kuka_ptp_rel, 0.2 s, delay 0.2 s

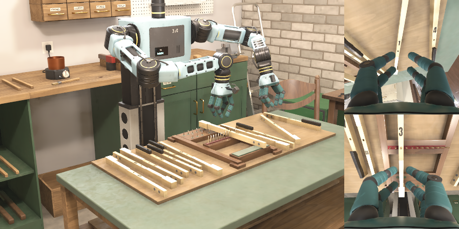R joints 67 10 -77 88 -115 98 -17, 440 23 127, 1 -3 -100, 1 -100 3, 17, tips 19 -16 131, 19 16 131, -19 17 131, -19 -16 131. L joints 58 75 -71 118 -118 68 118, 480 309 127, 35 -1 -93, 30 95 11, 25, tips 19 21 131, 19 -20 131, -19 -21 131, -19 21 131. Torso joints 766. Base. Camera 1696 -1213 652, -76 59 -29, 62 78 -2

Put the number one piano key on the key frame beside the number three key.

R: PTP_REL {A1 -0.06, A2 -0.02, A3 -0.06, A4 -0.04, A5 -0.06, A6 -0.08, A7 0.00}
R: GRIP(16.8)
L: PTP_REL {A1 4.08, A2 -1.11, A3 -4.04, A4 -0.12, A5 -0.05, A6 0.14, A7 -0.28}
